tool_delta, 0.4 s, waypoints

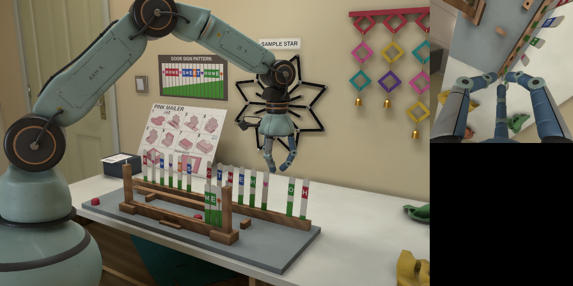R 163 321 1029, 1 100 -1, 57 0 82, 18, tips 0 -17 146, 15 9 147, -15 9 147. Base. Camera 522, 0 24 97, 100 2 0

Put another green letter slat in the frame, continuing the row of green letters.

R468536540499500500501t500500500i500500500m500500500 B500500500
